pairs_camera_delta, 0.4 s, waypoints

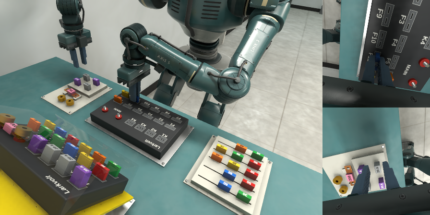R -323 -179 807, -7 78 62, 54 -49 68, 28. L -91 -37 700, -7 78 62, -54 49 -68, 8. Base. Camera 1265, 7 -79 -61

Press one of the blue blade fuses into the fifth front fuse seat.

R: position x=+0 y=+1 z=+0 | L: position x=+0 y=-2 z=-1 rotation rx=-0.1 ry=-0.3 rz=+0.1 grip=+12 | base forward=+0 left=+0 turn_left=+0.0
